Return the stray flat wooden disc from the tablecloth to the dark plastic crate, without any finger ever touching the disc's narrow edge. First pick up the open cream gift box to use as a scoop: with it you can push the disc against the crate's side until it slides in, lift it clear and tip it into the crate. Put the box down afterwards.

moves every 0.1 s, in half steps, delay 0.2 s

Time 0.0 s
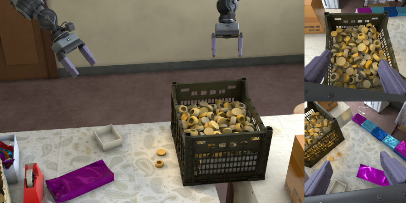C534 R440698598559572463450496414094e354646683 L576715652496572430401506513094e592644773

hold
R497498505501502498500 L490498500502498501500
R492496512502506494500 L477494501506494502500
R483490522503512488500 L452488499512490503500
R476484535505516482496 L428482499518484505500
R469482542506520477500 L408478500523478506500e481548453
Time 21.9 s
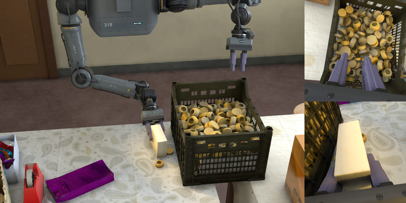C534 R505807634520546413403497476046e417768704 L586728644494588454401490493030e613685742

R509502504
R512502503
R512502503
R512502503
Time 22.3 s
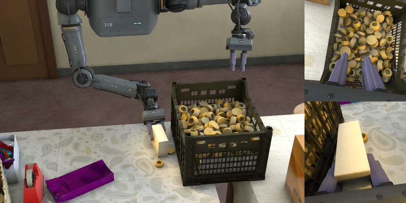C534 R506807634520546413403497476046e419768704 L586728644494588454401490493030e613685742

R512502503
R500500500500500500500
R500500500503498499500
hold
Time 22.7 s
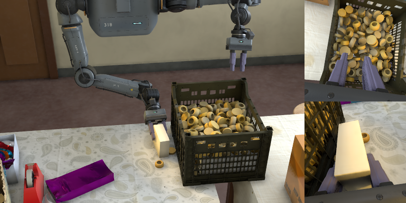C534 R507807634518545413403496478046e421768704 L586728644494588454401490493030e613685742

R502502501
hold
hold
R502506501506496499500
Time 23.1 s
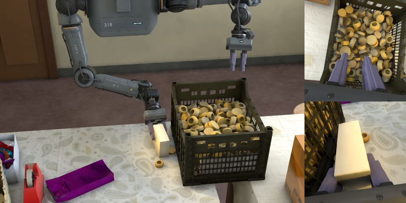C534 R507807634519546413403497477046e420768704 L586728644494588454401490493030e613685742

R502510501e485498487
R506510502506496499500e492494480
R512508501e501494484
R514506500
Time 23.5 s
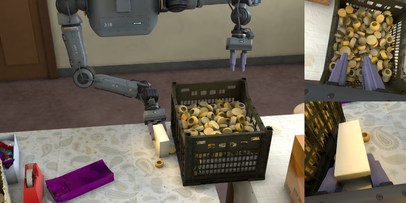C534 R507807634521546414403498476046e419767702 L586728644494588454401490493030e613685742

R514506500
R513506502
hold
hold
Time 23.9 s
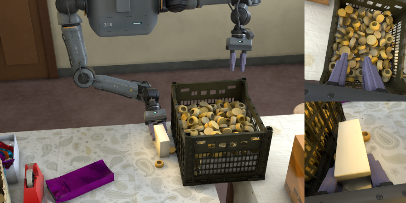C534 R508808634520547414403497477046e420767701 L586728644494588454401490493030e613685742

hold
hold
hold
hold
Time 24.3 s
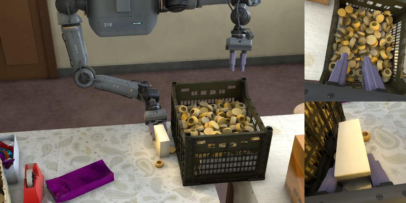C534 R508808634519547414403497477046e420767701 L586728644494588454401490493030e613685742

R509504501506496495500
R509504501505498489500
R504500501507500483500
R502498501509502477500
R501498503509502472500
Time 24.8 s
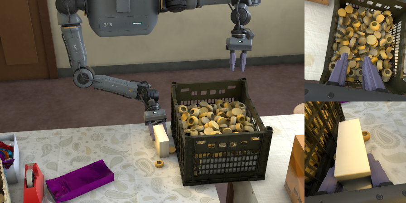C534 R507808634521547414403504478046e418767702 L586728644494588454401490493030e613685742

R499498504508504471500
R499498504508504471500
R499500504508504474500
R498500506508506474500
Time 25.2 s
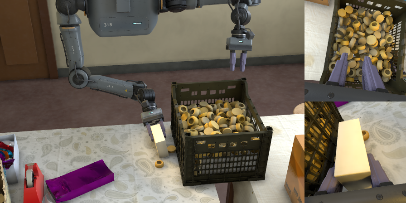C534 R506807634527546415404524482046e413769704 L586728644494588454401490493030e613685742

R498500506506506473500
R497500505508504474500
R495502504508500474500
R496502502506500473500
